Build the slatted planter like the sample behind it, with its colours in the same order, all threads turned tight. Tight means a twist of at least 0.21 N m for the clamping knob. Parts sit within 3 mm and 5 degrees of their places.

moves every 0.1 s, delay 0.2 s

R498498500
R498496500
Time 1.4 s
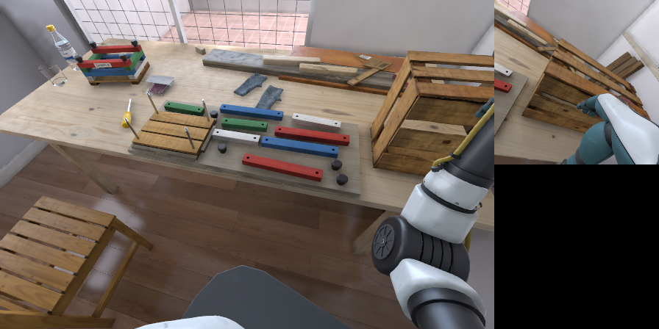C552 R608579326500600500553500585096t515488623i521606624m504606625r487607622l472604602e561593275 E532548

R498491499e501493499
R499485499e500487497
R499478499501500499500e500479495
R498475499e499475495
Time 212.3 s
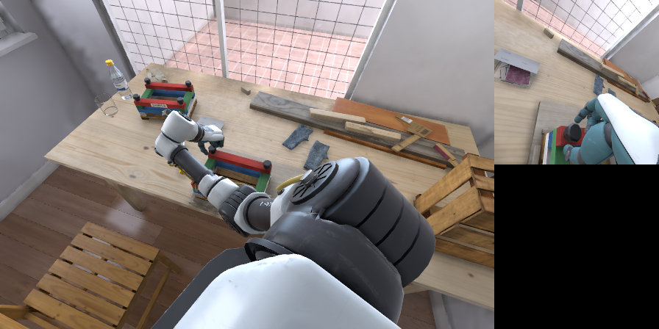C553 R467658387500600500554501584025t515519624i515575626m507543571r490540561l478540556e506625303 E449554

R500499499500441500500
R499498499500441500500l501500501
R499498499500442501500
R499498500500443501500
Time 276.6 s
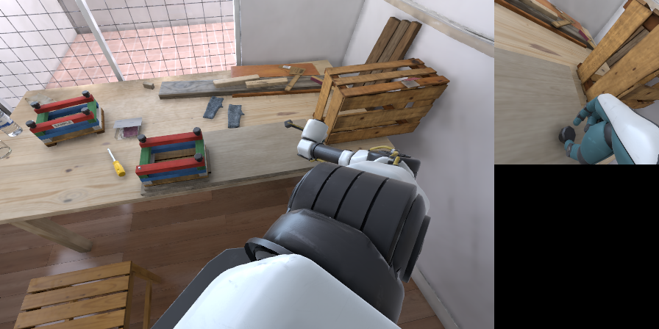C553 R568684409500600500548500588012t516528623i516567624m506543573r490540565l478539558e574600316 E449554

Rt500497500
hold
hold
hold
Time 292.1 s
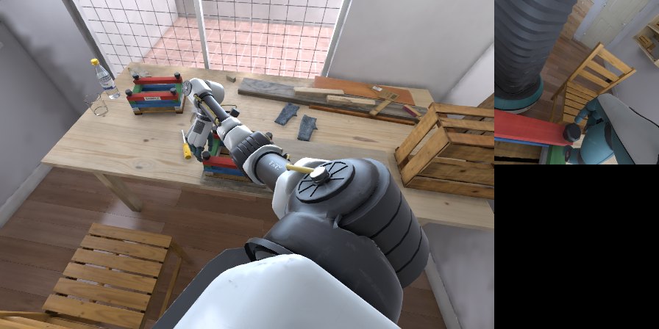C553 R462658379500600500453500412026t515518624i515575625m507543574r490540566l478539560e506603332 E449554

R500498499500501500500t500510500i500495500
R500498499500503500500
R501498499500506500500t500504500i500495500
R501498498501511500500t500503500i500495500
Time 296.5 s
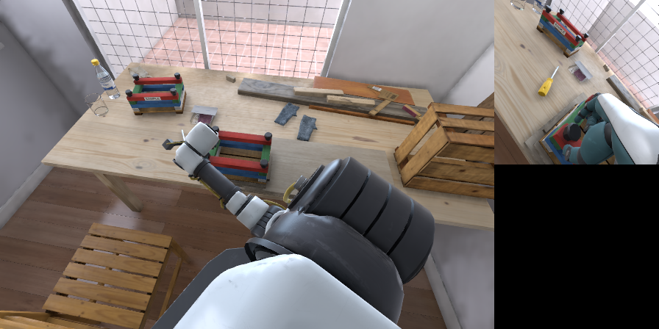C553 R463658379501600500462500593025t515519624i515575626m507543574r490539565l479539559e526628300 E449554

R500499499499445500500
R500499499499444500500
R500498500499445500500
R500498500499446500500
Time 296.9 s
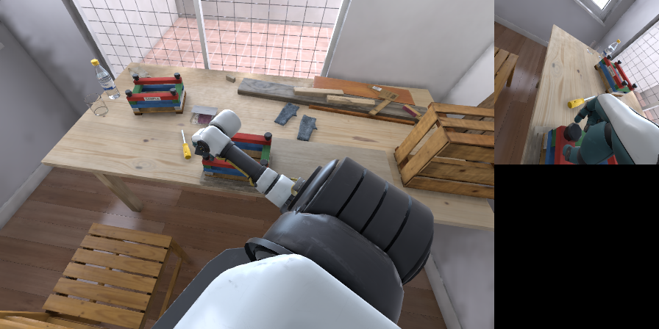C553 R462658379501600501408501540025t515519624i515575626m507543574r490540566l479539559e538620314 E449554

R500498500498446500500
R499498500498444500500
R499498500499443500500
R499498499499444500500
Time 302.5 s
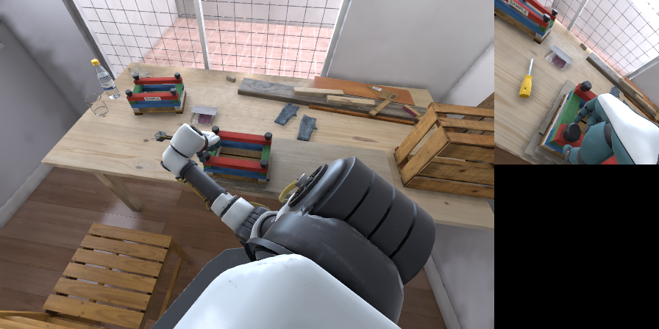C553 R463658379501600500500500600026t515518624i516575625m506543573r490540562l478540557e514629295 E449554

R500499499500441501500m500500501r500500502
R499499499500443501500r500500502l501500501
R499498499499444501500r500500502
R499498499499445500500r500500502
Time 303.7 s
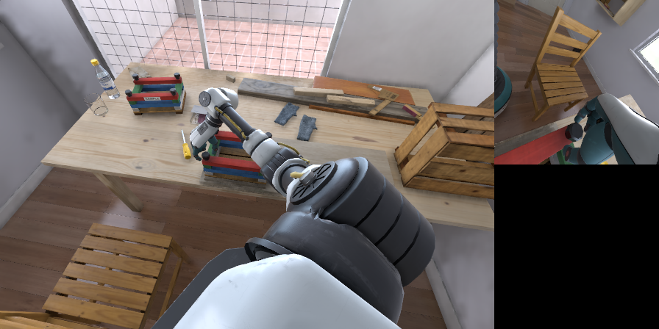C553 R463659379500600501426501433026t515519624i516576625m506543574r490540566l479539560e518609329 E449554

hold
hold
R501498498
Rt500503500i500497500
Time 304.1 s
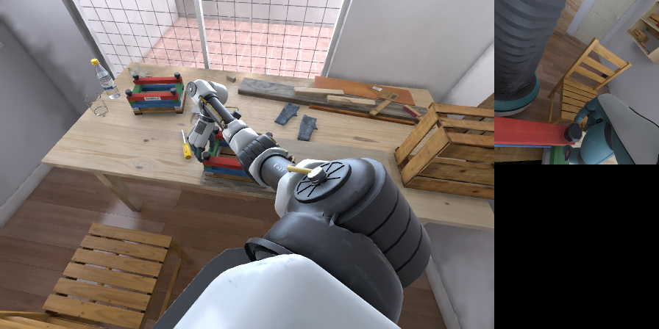C553 R463658379500600500446500416026t515519624i516576625m506543574r490540566l479539560e509605331 E449554

Rt500502500
R499498499500502500500t501513498i501487498m500500499r500500498l500500499
R500498499500505500500t500504500i500496500m500501500r500499500l501500500
R501498499500509500500t499503500i499497500m500500501r500500501
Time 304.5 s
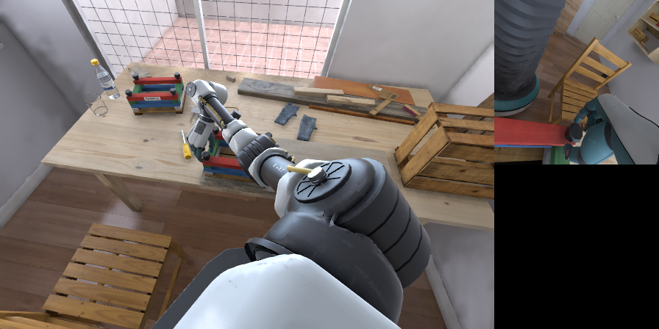C553 R462658379500600500445500417019t516523624i516570625m506543574r490540566l479539560e509605331 E449554

R501498499501524500500t500507499i500492499m500501500r500501500
R501499498501541500500t502522494i503477493m500500497r500500497l500500498
R501499498500553500500t503532487i505467486r500500497
R501498498500557501500i505468486m500500497r500500497l501500497
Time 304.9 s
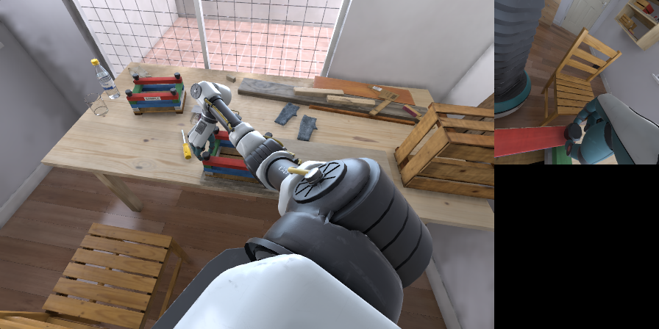C553 R463659379501600501423501437013t515528624i516568625m506544573r490541565l479539559e520610328 E449554

R500498498500556501500t506530488m500500497r500500497l501500497
R500498498500555501500t507528489i503469487m500500497r500500497
R499498499501555500500t507525491i504473490m500500497r500500497l500500498
R499498499501556500500t506522493i502476492m500500497r500500497l500500498
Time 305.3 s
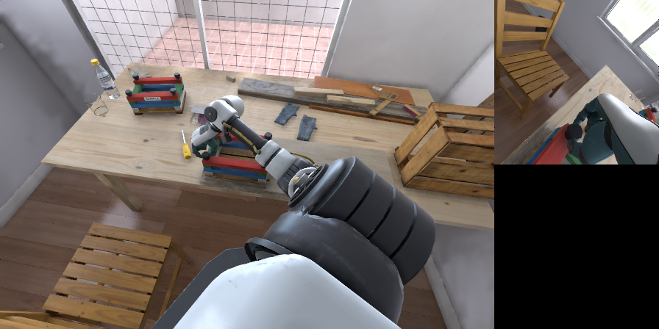C553 R462659379500600500400500506011t513529623i517567625m506544569r490540561l480539555e537617319 E449554

R499497498501556500500t506518494i500479493m500500497l500500498
R500497499501557500500t505517495i502481494m500500497r500501498l500501498
R500498499501558500500t503513497i502484496
R500498499501558500500t502512497i502485496m500501498r499501498l500501499
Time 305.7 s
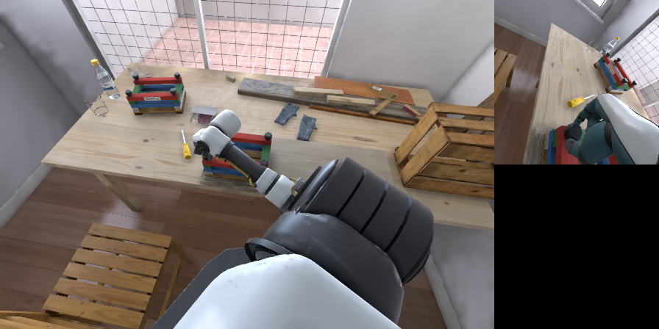C553 R462659379500600499432501573012t516529624i515568625m506544565r491540558l479539553e533626304 E449554

R499498499501559499500r499501499l500501499
R500498499500559499500
R499498499500560499500t501514496r500502499l500501499
R500498500500560499500l500501499
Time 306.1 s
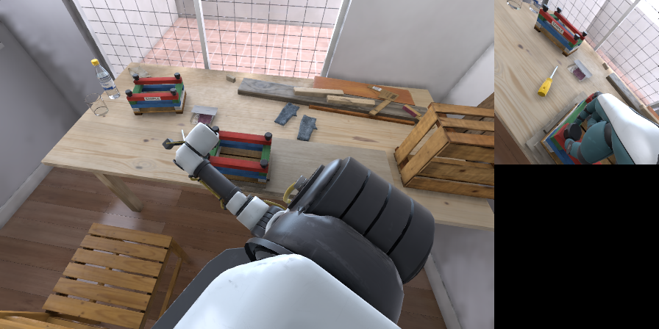C553 R462659379499600499505501600013t516528624i515567625m506545563r490541557l478541552e513629295 E449554

R499498499501559499500t501511497i502489497
R500498499501559499500t501513497i502487497
R500498499500553499500t502516496i503484496
R500497499500532500500t503518495i503482495
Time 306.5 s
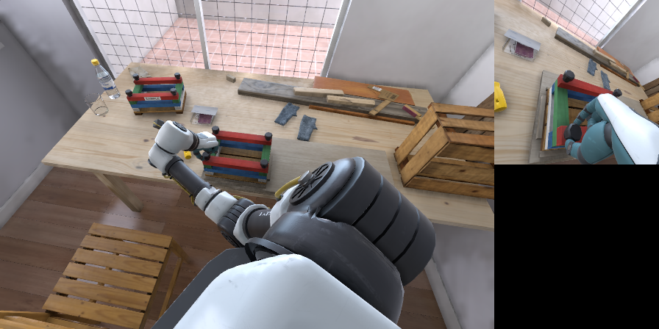C553 R462659379500600500576500565014t515527624i515567625m506545563r490543556l478542551e495621301 E449554

R501497499500512500500t503516496i502485496
Rt503515496
Rt502509498i500492498
Rt502505499i500496499
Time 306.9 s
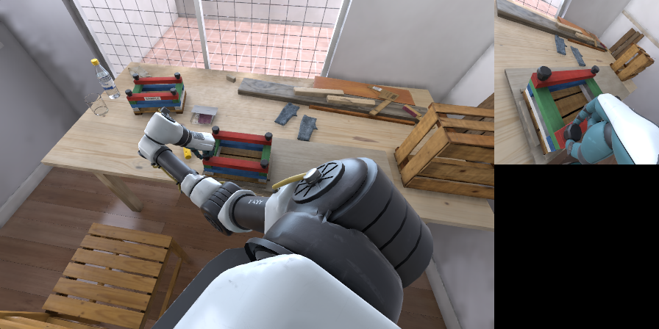C553 R463659379500600500591500541013t515527624i516566625m506545563r490543556l478542551e490617305 E449554

R500498499500499500500t501502500i500498500
R500498499500497500500t499500500i501500500
R500498499501493500500t500498500i501502500
R500498499501488500500t500496500i500504500
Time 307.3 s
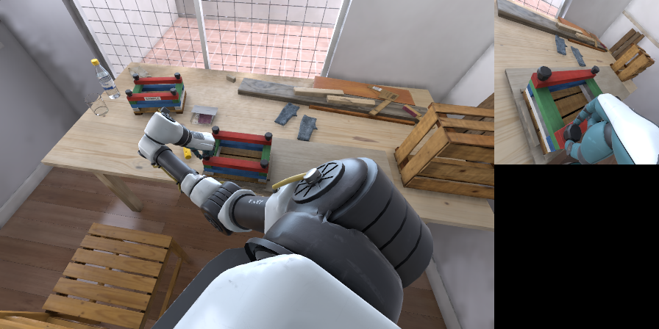C553 R463658379500600500590500543016t515525624i515568626m506545563r490543556l478542551e490617305 E449554

R500499498500474500500t501493500i500507500m500499504r500499502l500499501
R500499498499457500500t500495500m500500506r500499504l501498505
R501499498500446500500m500500506l500499504
R501498498501442500500i499501500m500500506r500498506l500499503
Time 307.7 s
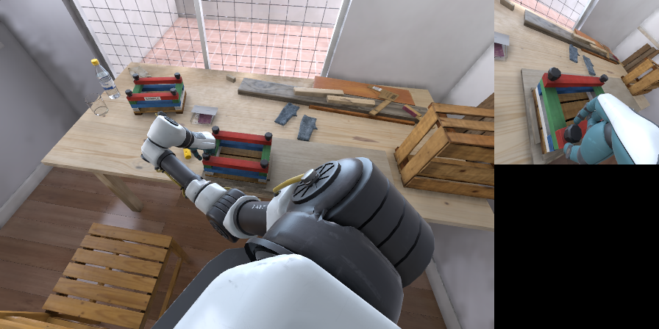C553 R462659379500600499571500570025t515519624i516574626m506544566r490542558l478540553e496622300 E449554

R501498499501442500500m500499505r500499505l500500502
R500498499500442500500r500499505
R500498499500442500500m500500502r500500502l501500502
R500498499500442501500r500500502
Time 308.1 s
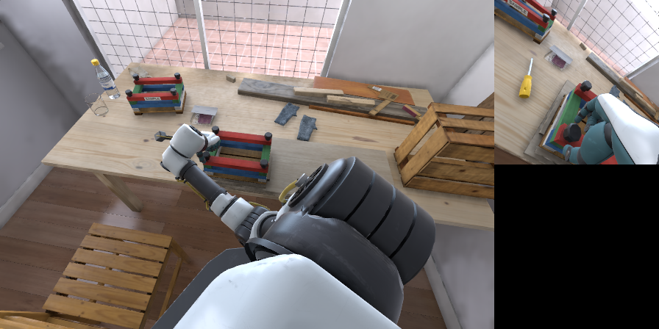C553 R462659379501600500500500600026t515519624i515575626m506543573r490540564l478540556e514629295 E449554

R500499499500442501500r500500501l500500502
R500499499499443500500
R499499499499444500500
R499498499499444500500
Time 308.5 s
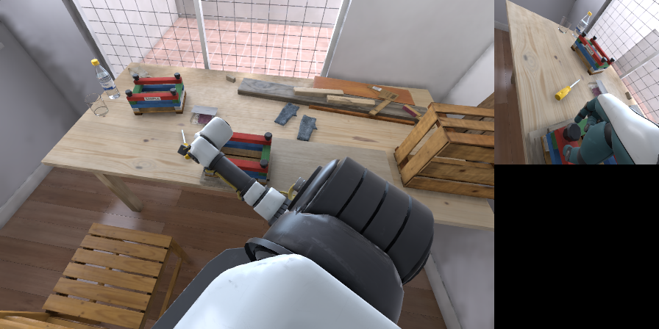C553 R462659379501600500430500571026t515518624i515575626m506544574r490540566l478540558e533626305 E449554

R499498499499445501500l501499501
R500498499499445501500
R500498500499445500500
R500498500499443500500
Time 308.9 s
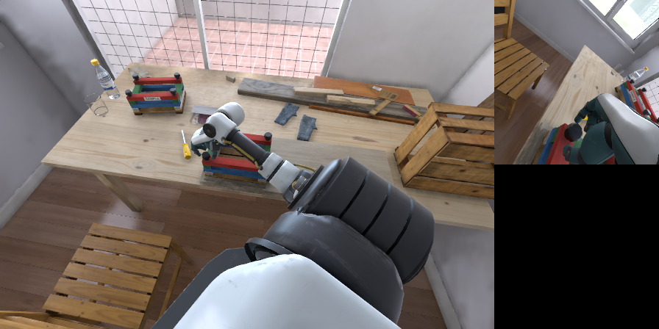C553 R462659379501600501400501504026t515518624i515575626m506544574r490540566l479539559e537617319 E449554

R499497499499442500500
R499498499499443500500
R500497498499451500500
R500497497499471500500
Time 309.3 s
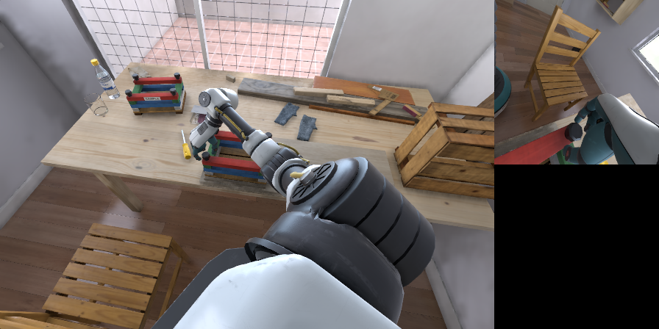C553 R462659379500600501425501434026t515518624i515575626m506544574r490540566l479539560e518609329 E449554

hold
R502498498500498499500
hold
hold
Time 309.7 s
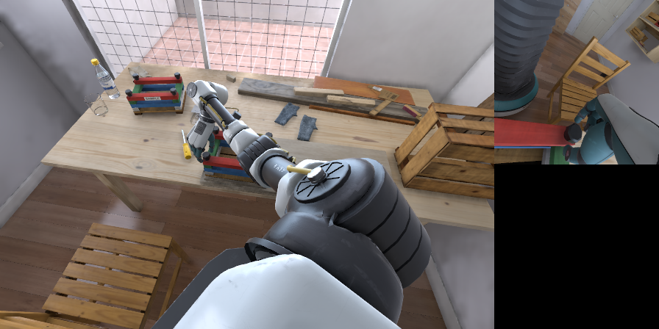C553 R463659379500600500445500417026t515518624i515575626m506544574r490540566l479539560e510605331 E449554

R499498499500502500500t500504500i500496500
R499498499500503500500t500505500i500494500
R500498499500506500500t500505500i500494500
R500498499501511500500t500504500i500494500
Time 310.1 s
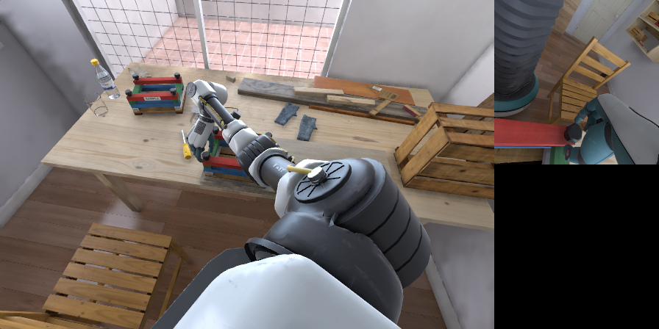C553 R462659379500600500443500418021t515521624i515572626m506544574r490540566l479539560e509605331 E449554

R501498499501528500500t500504500i500495500
R501499499500544500500t500504500i500498500
R502499498500553500500t501505499i501492498r500500499
R501498497500556501500t502511497i502485496m500500497r500500497l500500498
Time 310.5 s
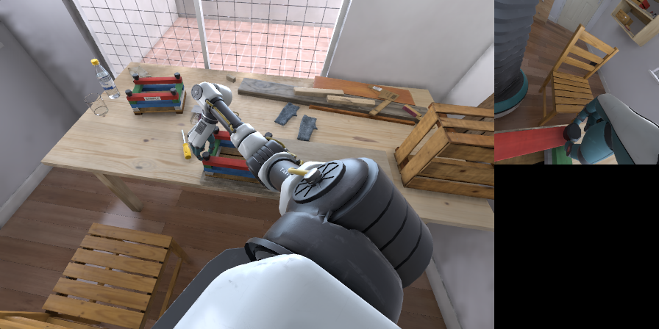C553 R462659379501600500419501441016t514525625i515569626m506544574r490540566l479539560e521610328 E449554

R500498498500556501500t501512496i502483495l501500497
R499498499500555501500m500500497r500500497
R499497499501554500500t502512497i502483495m500500497r500500497l501501497
R499497498501555500500t502514497i502482495m500500497r500500497
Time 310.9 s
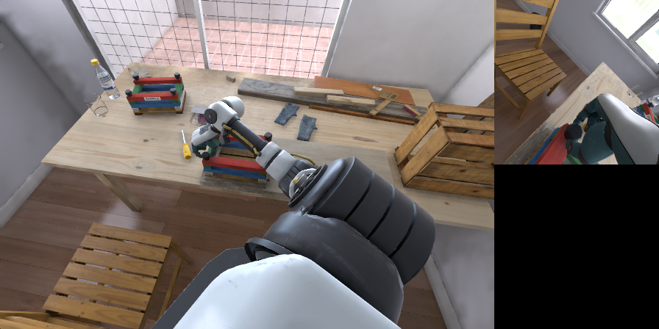C553 R462659379500600499401500512013t514527624i515567625m506544571r490540563l479539557e537618318 E449554

R500497499501557500500t502512497i502485496m500500497r500500497l500500498
R500497499501557500500t502513497i502484496m500500497r500500497l500500498
R500497499501557500500m500500497l500500498
R500497499501558500500t502512497i502485496m500500497r500501497l500501498
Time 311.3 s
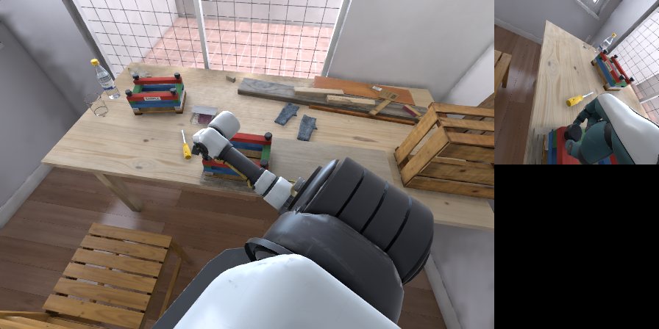C553 R462659379500600499436500576013t515527624i515567626m507544567r490540560l479540554e531627303 E449554

R500498499500559499500t501510498i502487497m500500497
R500498499500559499500t501508498i502490497m500501498l500501499
R500497499500559499500t501507499i501491498r499501499l500501499
R500498498500559499500t501506499i501492498r499502499
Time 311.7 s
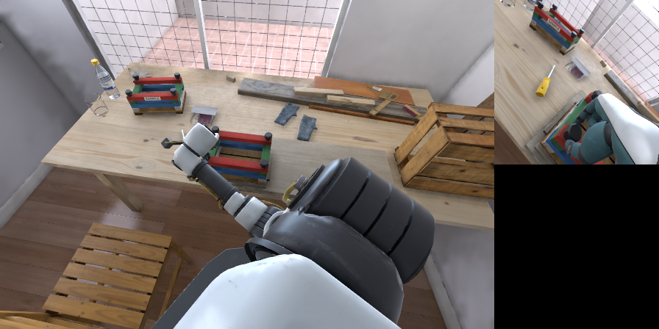C553 R462659379499600499509501600014t515527624i515566626m507544563r491541557l479541552e512629295 E449554

R499498499500559499500
R499498499500559499500t501505499i500494498m500500501r500501500l500500501
R500497498500549499500t502506499i501493498m500500502r500500501
R500497498500528499500
